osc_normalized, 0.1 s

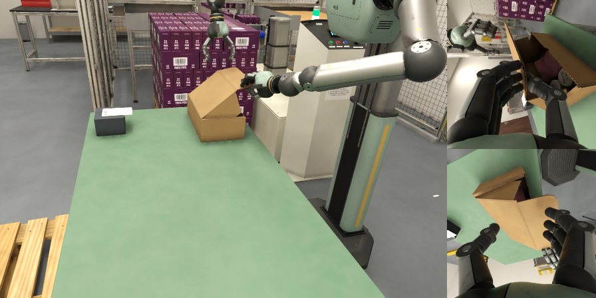R 568 -185 259, -3 29 -96, -97 22 9, 78, tips 0 -49 145, 23 47 146, 0 47 146, -23 47 146. L 510 52 214, 28 -92 -29, -8 27 -96, 0, tips 0 11 144, 23 -8 146, 0 -5 146, -23 -1 145. Base. Camera 906 1181 587, -23 -85 -48, -97 24 4

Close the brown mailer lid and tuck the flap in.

[0.016, 0.090, -0.020, -0.057, 0.066, 0.066, -0.24, 0.000, 0.000, 0.000, 0.000, 0.000, 0.000, 0.000, 0.000, 0.000, 0.000, 0.000, 0.000, -0.001, -0.002, -0.012, 0.005, -0.067, -0.002, 0.99, 0.000, 0.000, 0.000, 0.000, 0.000, 0.000, 0.000, 0.000, 0.000, 0.000, 0.000, 0.000, 0.000, 0.000, 0.000]
